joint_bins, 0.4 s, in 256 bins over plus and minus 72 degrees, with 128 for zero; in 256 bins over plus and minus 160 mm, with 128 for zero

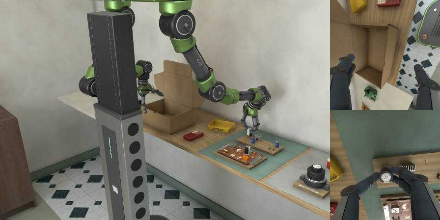R joints 10 24 57 39 -89 76, 591 -237 890, 0 0 -100, 0 -100 0, 22, tips 0 -20 145, 12 19 147, -12 19 147. L joints 2 -40 141 0 -111 0, 264 229 1023, 49 3 -87, -87 -4 -50, 126, tips 0 75 145, 12 -74 147, -12 -74 147. Torso joints 794. Base. Camera -881 -1315 1721, 58 73 -36, 77 -64 -5

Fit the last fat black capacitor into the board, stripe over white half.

135 98 171 122 153 180 15 128 128 128 128 128 128 128 128 128 128 128 128 128 128 128 255 128 128 128 128 128 128 128 128 128 128 128 128 128
